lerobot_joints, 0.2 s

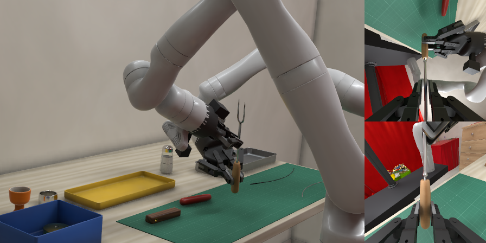R joints 5 68 -31 63 -26 92 111, 419 22 98, -76 51 -40, 62 74 -25, 18. L joints -12 32 -10 107 -53 81 -13, 394 104 207, -30 -85 -44, 78 -48 40, 13. Camera -153 1389 501, 46 -87 -18, -87 -48 7
{"right_j1.pos": 4.8, "right_j2.pos": 67.6, "right_j3.pos": -30.9, "right_j4.pos": 63.5, "right_j5.pos": -26.3, "right_j6.pos": 91.7, "right_j7.pos": 111.3, "right_grip.pos": 22, "left_j1.pos": -11.8, "left_j2.pos": 32.4, "left_j3.pos": -9.7, "left_j4.pos": 107.2, "left_j5.pos": -52.8, "left_j6.pos": 80.7, "left_j7.pos": -13.2, "left_grip.pos": 15}

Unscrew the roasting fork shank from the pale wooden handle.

{"right_j1.pos": 4.8, "right_j2.pos": 67.6, "right_j3.pos": -30.9, "right_j4.pos": 63.4, "right_j5.pos": -26.3, "right_j6.pos": 91.7, "right_j7.pos": 111.4, "right_grip.pos": 0, "left_j1.pos": -5.3, "left_j2.pos": 35.1, "left_j3.pos": -12.2, "left_j4.pos": 92.5, "left_j5.pos": -40.0, "left_j6.pos": 87.4, "left_j7.pos": -12.4, "left_grip.pos": 15}
